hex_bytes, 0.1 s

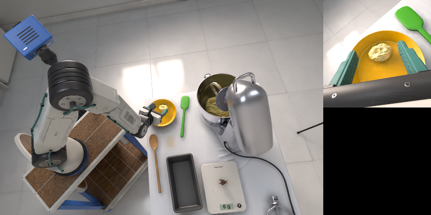R -154 1043 491, 38 60 70, 88 0 -47, 69. Camera 1120, -12 90 42, 99 14 0

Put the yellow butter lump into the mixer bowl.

7FA7FC8127FC8007F95E8
